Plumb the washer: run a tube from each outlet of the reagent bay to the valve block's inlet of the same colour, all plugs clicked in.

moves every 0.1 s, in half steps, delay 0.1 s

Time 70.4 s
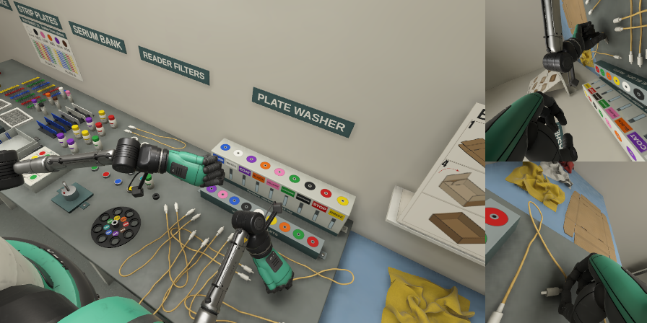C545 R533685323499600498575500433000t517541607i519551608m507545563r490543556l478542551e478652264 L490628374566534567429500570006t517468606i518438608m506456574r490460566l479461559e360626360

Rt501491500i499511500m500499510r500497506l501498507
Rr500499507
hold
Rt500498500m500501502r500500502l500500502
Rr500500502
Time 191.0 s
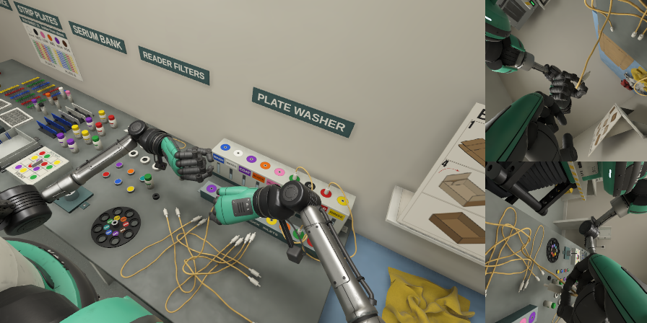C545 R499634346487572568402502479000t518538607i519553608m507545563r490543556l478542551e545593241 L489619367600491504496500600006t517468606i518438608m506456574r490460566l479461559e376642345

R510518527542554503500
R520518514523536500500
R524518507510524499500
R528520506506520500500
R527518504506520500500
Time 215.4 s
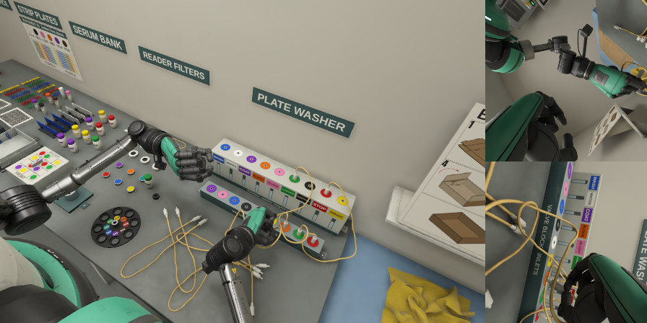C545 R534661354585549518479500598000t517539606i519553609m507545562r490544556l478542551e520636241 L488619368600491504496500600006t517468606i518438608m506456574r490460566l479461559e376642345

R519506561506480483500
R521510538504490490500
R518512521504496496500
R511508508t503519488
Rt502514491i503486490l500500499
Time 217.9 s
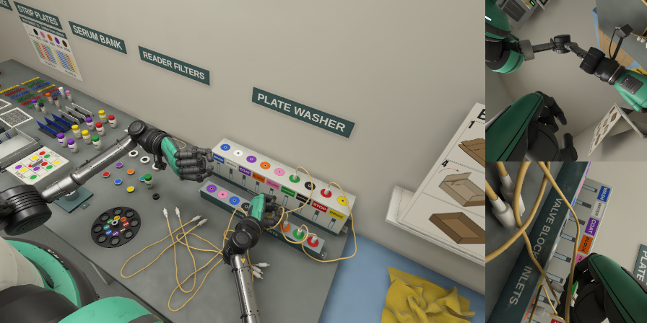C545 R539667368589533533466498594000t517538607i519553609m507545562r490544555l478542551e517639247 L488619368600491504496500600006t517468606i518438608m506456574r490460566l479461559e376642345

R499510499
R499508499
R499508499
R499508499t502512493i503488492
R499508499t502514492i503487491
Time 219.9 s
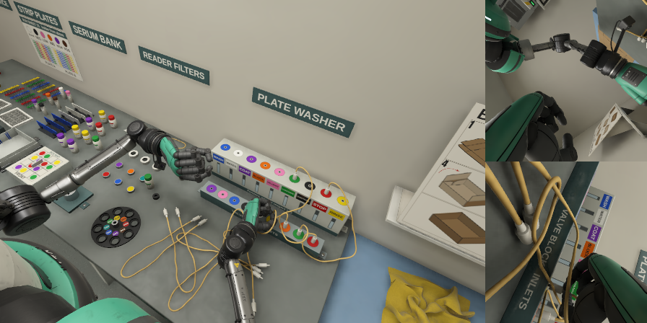C545 R536671367589531533466499594000t516539607i519554610m507545562r490544555l478542551e516640247 L488619367600491504496500600006t517468606i518438608m506456574r490460566l479461559e376642345

hold
hold
hold
R503520497
R501508501
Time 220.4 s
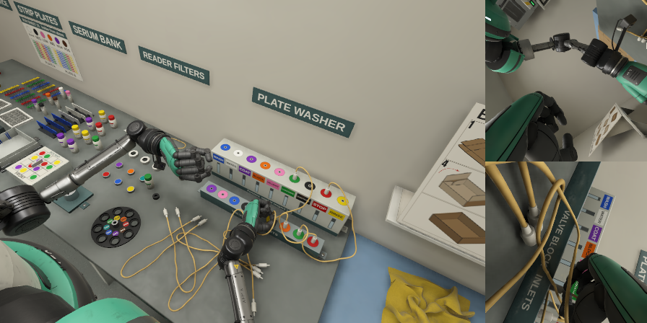C545 R536671367589531533466498594000t516540607i518554610m507545562r490544555l478542551e515640246 L488618367600491504496500600006t517468606i518438608m506456574r490460566l479461559e376642345

R501500504
R500496506
R499494504
hold
hold
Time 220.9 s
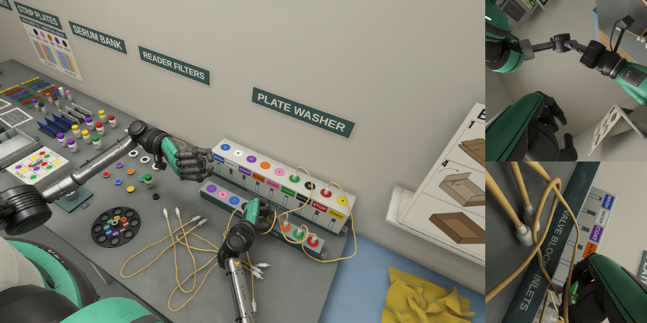C545 R536670367589533532466500594000t516539607i519554610m507545562r490544555l478542551e516640247 L489619368600491504496500600006t517468606i518438608m506456574r490460566l479461559e376642345

Rt504518488i504482486m500499501r500499501 L489500506
R497496500t503508494i502492492m500498504r500499502l501498502 L473500516
Rt502497498i500504497m499499507r500496506l501499505 L451500530
R494498500t501493500i499509498m499499510r500498509l501498505 L431500541
R493500499t500492501i499510500 L420502547
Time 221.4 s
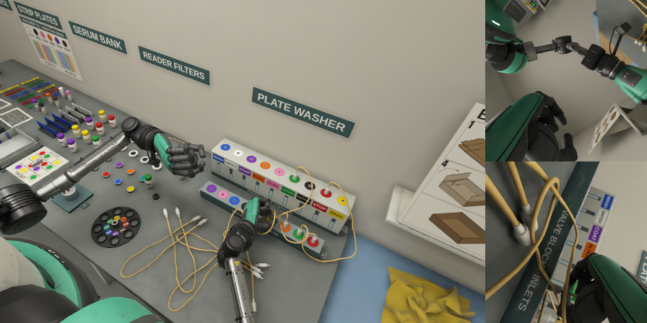C545 R536670367589532532466500594000t518538606i519555607m506544568r490541560l478540554e516640247 L481619372600491504496500600006t517468606i518438608m506456574r490460566l479461559e373642345

R492500497t499494501i499506501r500500504l500500502 L422502547e456488507
R493496496t500498500r500500502l500500502 L442500536
R489492494i500499500 L465500521
R480478489l500500502 L484500510
R472462486
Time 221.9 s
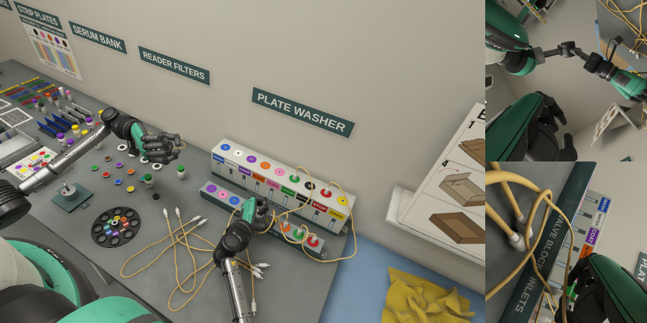C545 R533669367589533532466500594006t518531607i518563608m506543574r490540566l478540558e516640247 L466619381600491504496500600006t517468606i518438608m506456574r490460566l479461559e363640346

R467450482499496504500l501500501
R469448475494488511500
R477466460486476526500
R486488446479464538500l500499500e582408443
R491504443473458541500e595374450
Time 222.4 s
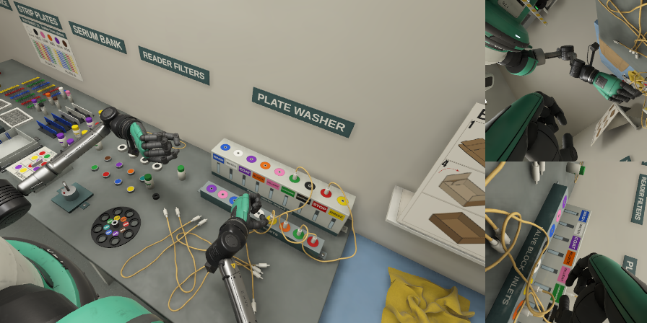C545 R525659360579546540455501589006t518531607i518562608m506543574r490540566l479540559e522635241 L466619381600491504496500600006t517468606i518438608m506456574r490460566l479461559e363640346

R496512448470458541500e588360466
R498516451470462538500e565368480
R503512455470468533500e541396487
R506508460473472527500e524424493
R506510463473474524500e513454499
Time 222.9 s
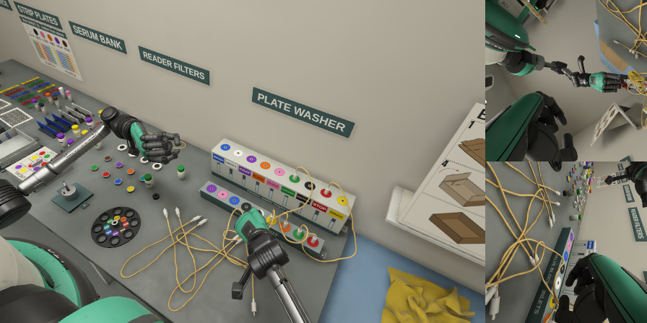C545 R523662347545577545427502569006t518531607i518562608m506543574r490540566l479539559e540604232 L466619381600491504496500600006t517468606i518438608m506456574r490460566l479461559e363640346

R506510463472472523500
R504512456463464526500
R503516449455458528500
R498518445448452527500
R497526441441450526500
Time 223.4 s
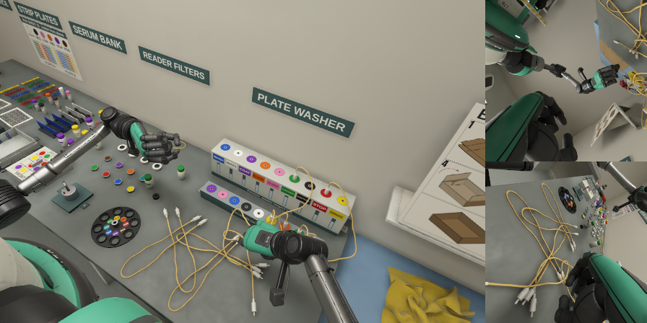C545 R522667334514596525410502543006t518531607i518562608m506543574r490540566l479539559e542598234 L466619381600491504496500600006t517468606i518438608m506456574r490460566l479461559e363640346

R500536441438454520500
R501548445435462514500
R500556449436468507500
R500558455439470504500
R500548463453476502500
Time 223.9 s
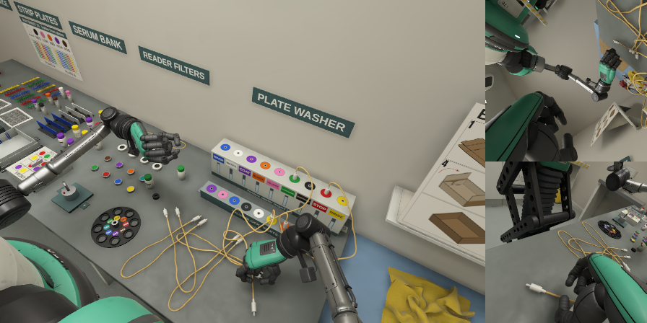C545 R521678317498596473400500507006t518531607i518562608m506543574r490540566l479539559e541607252 L466619381600491504496500600006t517468606i518438608m506456574r490460566l479461559e363640346

R498532476467484499500
R500518486482492499500
hold
hold
hold
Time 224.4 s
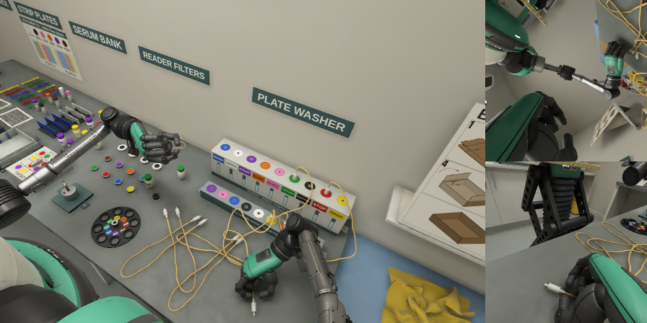C545 R521684312501588453400499497006t518531607i518562608m506543574r490540566l479539559e537612263 L466619381600491504496500600006t517468606i518438608m506456574r490460566l479461559e363640346

hold
R496504499
R493506496
R493506493
R493506493
R493508493500498500500
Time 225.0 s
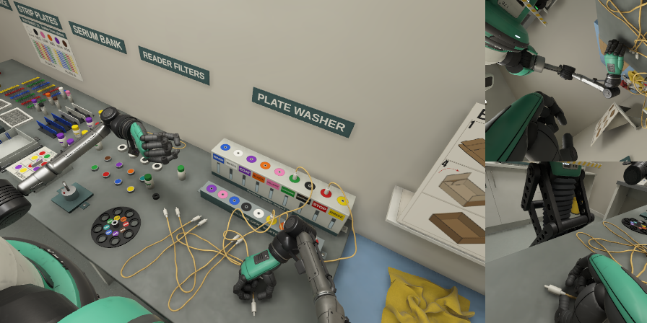C545 R519685311501588453400500497006t518531607i518562608m506543574r490540566l479539559e537613263 L466619381600491504496500600006t517468606i518438608m506456574r490460566l479461559e363640346

R494508494
R496510499
R497512500
R499512499
R500510500
